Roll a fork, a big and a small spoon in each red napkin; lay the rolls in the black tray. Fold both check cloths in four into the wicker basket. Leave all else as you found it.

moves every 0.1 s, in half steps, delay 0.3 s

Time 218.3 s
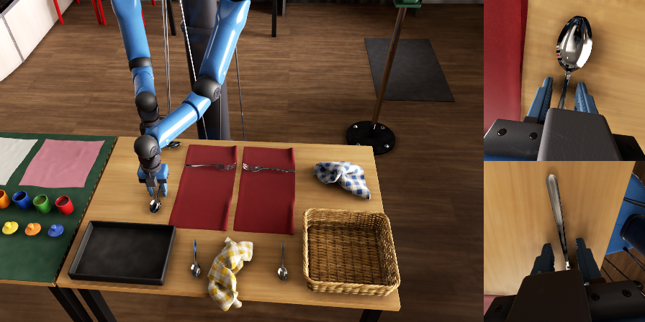C545 R412787554500600500483500598035e392739630 L421787495500600500400500504036e467722560

R500502500500500500465 L500502500500500500464
hold
R500502500 L500502502
hold
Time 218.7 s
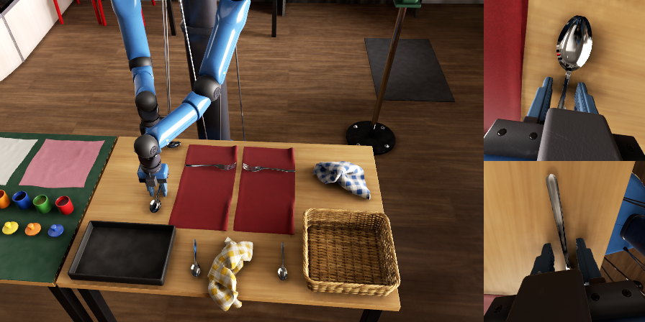C545 R412787554500600500483500598035e392739630 L422787495500600500400500504036e467721560

L500500500
hold
hold
hold
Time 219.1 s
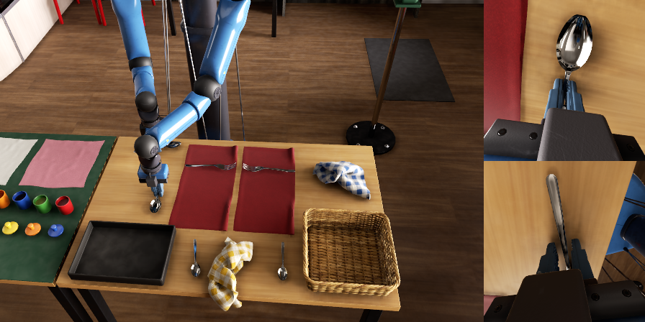C545 R412787554500600500483500598016e392739630 L422787495500600500400500504007e467721561

hold
L500480500
L502458501
L514438505500506500500
L527430508500514500500
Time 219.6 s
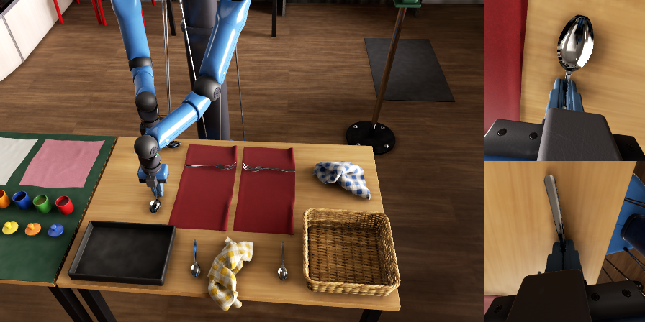C545 R412787554500600500483500598006e392739630 L422787495500600500400500504006e467721560

L545452514500522500500
R500498500 L562482520502528500500
R500486500 L569496521502532500500
R502468500 L569498521500534500500
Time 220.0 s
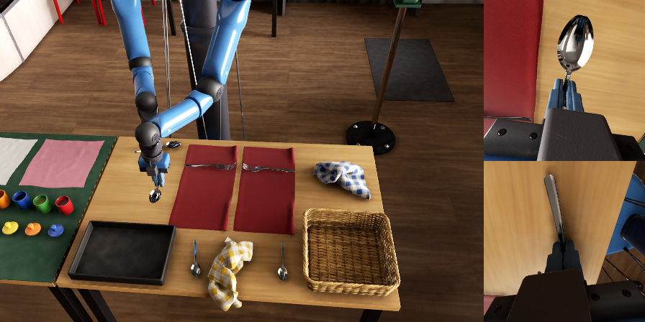C545 R412787554500600500483500598006e392739630 L426773496500600499401500512006e469723562

R504450499 L569500521500532500500
R508442498 L569500521500532498500
R524448490500502500500 L569500521500532498500
R542462480502506500500 L569500521500532500500
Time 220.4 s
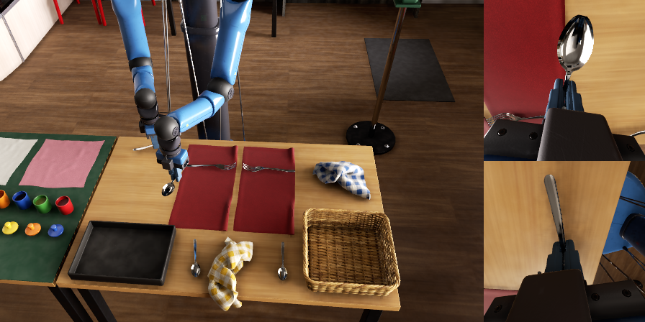C545 R412781553500600500483500598006e392739629 L443772501499600500408499538006e480730570

R554482475502508500500 L569500521500532500500
R559494473500508500500 L569500521500532500500
R561498473500508498500 L569500521500534498500
R561500471500510498500 L569500521500534498500
